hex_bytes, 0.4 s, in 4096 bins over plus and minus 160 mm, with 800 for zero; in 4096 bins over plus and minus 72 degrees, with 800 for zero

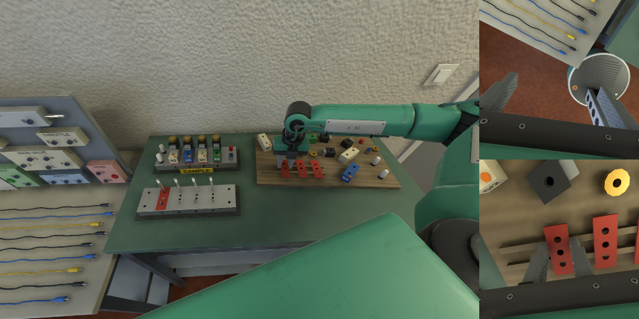R 167 524 435, 0 100 0, 100 0 -3, 29. L -533 272 77, 0 100 0, 94 0 34, 110. Base. Head -20 49. Camera 562, 0 75 66, 100 0 0

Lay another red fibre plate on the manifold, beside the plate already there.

751649654800800800FFF8008057FE800800800000800800800800800
